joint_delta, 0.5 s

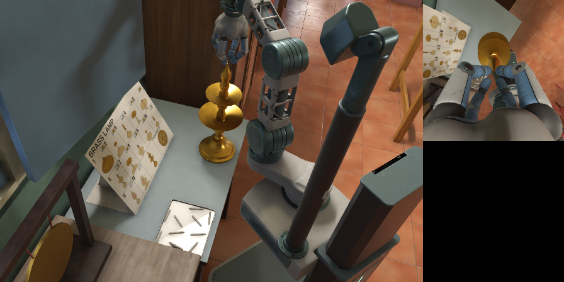R joints -22 28 -5 84 0 101 147, 500 27 458, 0 0 -100, -90 -44 0, 21, tips 0 -19 157, 20 0 158, 0 21 157, -20 0 157. Torso joints 572. Base. Camera -376 748 1217, 55 -43 -72, -56 -83 7

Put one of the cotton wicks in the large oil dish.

R457427557544465452319485t500507497i489500495m500490497r510500497
